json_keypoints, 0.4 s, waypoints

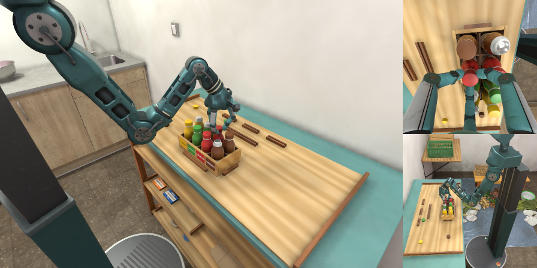R 423 -237 140, 0 0 -100, -64 77 0, 26, tips 0 -21 152, 19 11 152, -18 10 152. Base. Camera -151 -586 577, 66 49 -57, 58 -82 -4
{"arm": {"points": [422.4, -237.3, 260.4, 437.4, -254.8, 140.4, 407.9, -219.7, 140.4], "thumb": [0.0, -21.1, 151.8], "index": [19.0, 11.0, 151.8], "middle": [-18.0, 10.4, 151.8]}, "base": [0.0, 0.0, 0.000]}

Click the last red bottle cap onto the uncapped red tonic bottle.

{"arm": {"points": [423.1, -237.7, 258.3, 439.2, -256.7, 138.2, 406.7, -218.0, 138.3], "thumb": [0.0, -24.0, 151.7], "index": [21.4, 12.5, 151.7], "middle": [-19.5, 11.2, 151.9]}, "base": [-0.2, 0.0, -0.001]}
